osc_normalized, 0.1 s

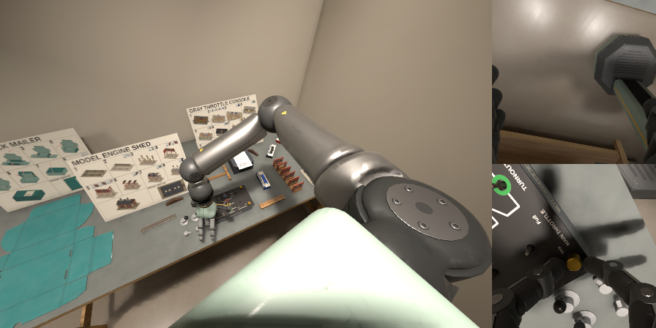R 440 -87 59, 0 -1 -100, -77 64 -1, 16, tips 0 -17 145, 23 80 145, 0 16 147, -23 87 141. L 317 485 384, 0 0 -100, 0 -100 0, 126, tips 0 76 145, 23 -74 147, 0 -74 147, -23 -74 147. Base. Head -34 49. Camera 118 -42 739, 54 -37 -75, -57 -82 0

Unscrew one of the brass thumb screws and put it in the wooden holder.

[0.001, -0.003, -0.003, 0.002, -0.008, -0.348, 0.74, 0.000, 0.000, 0.000, 0.000, 0.026, -0.019, 0.000, 0.000, 0.000, 0.000, 0.005, -0.007, 0.000, 0.000, 0.000, 0.000, 0.000, 0.000, -1.00, 0.000, 0.000, 0.000, 0.000, 0.000, 0.000, 0.000, 0.000, 0.000, 0.000, 0.000, 0.000, 0.000, 0.000, 0.000, 0.000, 0.000]
